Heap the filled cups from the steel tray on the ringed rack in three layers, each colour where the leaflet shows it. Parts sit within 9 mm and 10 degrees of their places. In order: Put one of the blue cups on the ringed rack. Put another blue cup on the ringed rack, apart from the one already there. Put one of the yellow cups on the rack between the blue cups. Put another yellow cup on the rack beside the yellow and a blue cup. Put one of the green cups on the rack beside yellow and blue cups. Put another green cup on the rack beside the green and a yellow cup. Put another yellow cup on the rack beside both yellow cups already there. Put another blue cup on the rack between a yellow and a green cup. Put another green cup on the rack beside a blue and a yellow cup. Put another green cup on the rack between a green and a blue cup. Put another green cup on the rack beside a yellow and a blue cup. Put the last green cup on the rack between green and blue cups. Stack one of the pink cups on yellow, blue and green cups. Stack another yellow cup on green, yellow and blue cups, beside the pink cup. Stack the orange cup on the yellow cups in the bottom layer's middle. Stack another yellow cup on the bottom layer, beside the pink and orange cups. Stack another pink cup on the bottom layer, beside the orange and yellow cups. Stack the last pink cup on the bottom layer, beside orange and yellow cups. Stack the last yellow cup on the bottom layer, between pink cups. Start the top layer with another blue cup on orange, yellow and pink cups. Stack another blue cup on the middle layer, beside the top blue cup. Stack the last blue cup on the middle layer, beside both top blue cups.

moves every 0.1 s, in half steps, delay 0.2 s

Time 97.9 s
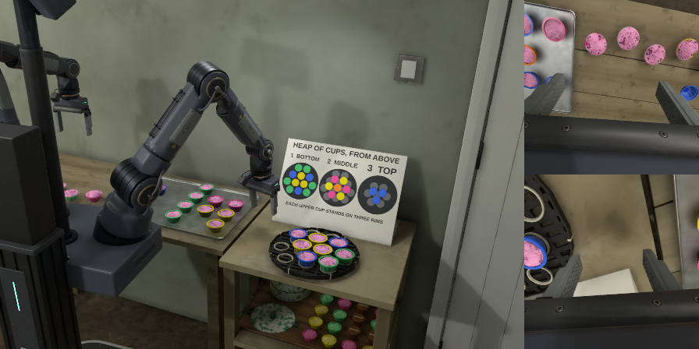C523 R499695636508599511419500559073e462575593 L334650690500600500405500530110e298564626

R397500551501484498500
R398500549503486500500
R398500549503486500500e468494528
R400500548503486500500
R398500549503486500500
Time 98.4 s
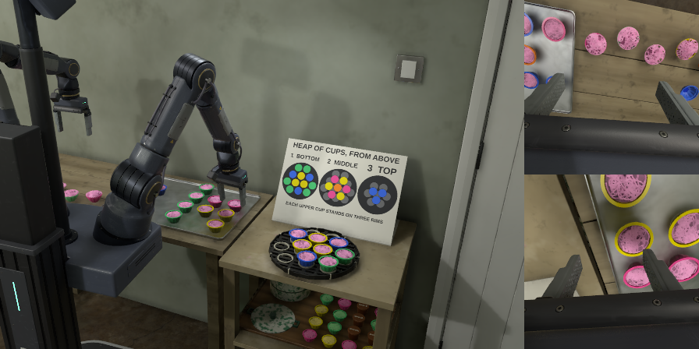C523 R475695649508599513413500549073e454573599 L334650690500600500405500530110e298564626

R400500548501488498500
R401504549500490500500
R401508549502490501500
R414512541503492500500
R427516535503494500500
